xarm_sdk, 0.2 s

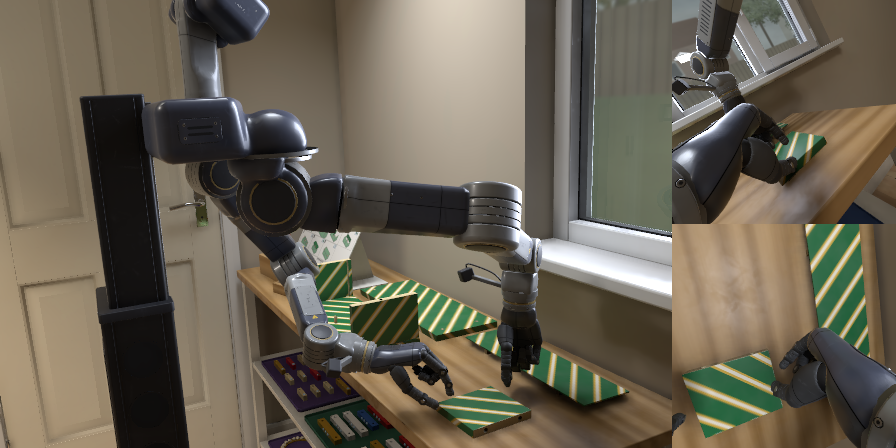R 519 -168 805, -46 -40 -79, 57 55 -61, 10, tips 15 29 124, 15 64 125, 7 43 74, -10 40 66, -21 39 60. L 369 -173 809, 49 -46 -75, -67 35 -65, 10, tips 15 -29 124, 15 -64 125, 7 -44 74, -10 -40 65, -22 -39 59. Base. Camera -159 -1018 1330, 37 91 -20, 92 -39 -6
right.set_servo_cartesian([519.2, -168.4, 805.0, -142.3, -1.2, 132.8])
right.set_gripper_position(88)
right.move_thumb(14.9, 28.8, 124.3)
right.move_index(15.1, 64.1, 124.9)
right.move_middle(6.5, 43.4, 74.1)
right.move_ring(-10.0, 40.2, 65.7)
right.move_little(-21.4, 39.1, 59.5)
left.set_servo_cartesian([368.9, -173.0, 808.7, -138.8, -8.0, -124.2])
left.set_gripper_position(91)
left.move_thumb(15.1, -28.9, 124.3)
left.move_index(15.4, -64.4, 124.9)
left.move_middle(6.5, -44.0, 74.1)
left.move_ring(-10.1, -39.9, 65.5)
left.move_little(-21.6, -38.7, 59.3)
base.move(0.0, 0.0, 0.0)

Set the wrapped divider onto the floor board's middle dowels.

right.set_servo_cartesian([519.4, -169.5, 804.3, -142.2, -0.6, 132.5])
right.set_gripper_position(89)
right.move_index(14.7, 64.6, 125.0)
right.move_middle(6.3, 43.5, 73.6)
right.move_ring(-10.0, 40.2, 65.8)
right.move_little(-21.3, 39.2, 59.6)
left.set_servo_cartesian([366.5, -173.6, 806.2, -138.3, -7.5, -125.7])
left.set_gripper_position(92)
left.move_thumb(15.0, -28.8, 124.5)
left.move_index(15.3, -64.7, 124.9)
left.move_middle(6.5, -43.9, 74.1)
left.move_ring(-10.1, -39.9, 65.6)
left.move_little(-21.3, -38.6, 59.2)
base.move(0.0, -0.1, 0.0)
